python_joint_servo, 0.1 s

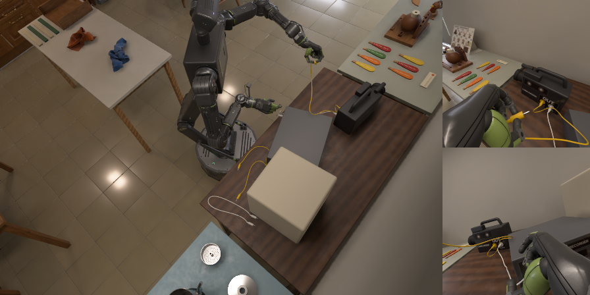R joints 7 29 -69 117 -64 -77 142, 399 -61 113, 78 44 -45, 60 -72 35, 34, tips 15 13 109, 15 81 110, 6 44 74, -10 40 66, -21 39 59. L joints 77 45 -80 101 51 -50 93, 593 105 259, 16 -59 -79, -97 -26 0, 0, tips 18 -35 106, 19 -55 108, 7 -45 63, -10 -43 56, -22 -42 51. Torso joints 467. Base. Camera 392 -1109 1501, -18 46 -87, 98 13 -14
right.servo_j([0.121, 0.502, -1.204, 2.041, -1.123, -1.339, 2.484])
right.gripper.move(0.034)
right.move_thumb(0.015, 0.013, 0.109)
right.move_index(0.015, 0.081, 0.110)
right.move_middle(0.006, 0.044, 0.074)
right.move_ring(-0.010, 0.040, 0.066)
right.move_little(-0.021, 0.039, 0.059)
left.servo_j([1.342, 0.794, -1.389, 1.766, 0.883, -0.879, 1.630])
left.gripper.move(0.000)
left.move_thumb(0.018, -0.035, 0.106)
left.move_index(0.019, -0.055, 0.108)
left.move_middle(0.007, -0.045, 0.063)
left.move_ring(-0.010, -0.043, 0.056)
left.move_little(-0.022, -0.042, 0.051)
torso.move(0.467)
base.move(0.000, 0.000, 0.000)

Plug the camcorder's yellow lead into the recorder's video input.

right.servo_j([0.120, 0.501, -1.202, 2.058, -1.121, -1.346, 2.466])
right.move_thumb(0.016, 0.013, 0.110)
right.move_little(-0.021, 0.040, 0.059)
left.move_thumb(0.019, -0.048, 0.100)
left.move_index(0.022, -0.042, 0.097)
left.move_middle(0.007, -0.045, 0.062)
left.move_little(-0.021, -0.042, 0.051)
